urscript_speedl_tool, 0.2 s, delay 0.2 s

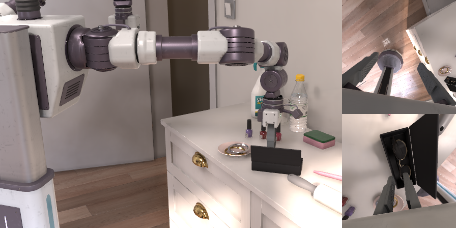R 293 631 1405, -3 100 -9, -32 -9 -94, 22. L -185 381 1800, 0 100 0, 94 0 -34, 104. Camera 690, -1 33 94, 100 4 0

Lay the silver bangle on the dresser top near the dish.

speedl(in_tool([-0.182, -0.125, -0.003, 0.15, 0.02, -0.02]), a=5) # right
rq_move(201) # right
speedl(in_tool([0.003, 0.001, 0.001, 0.00, 0.00, 0.00]), a=5) # left
rq_move(0) # left
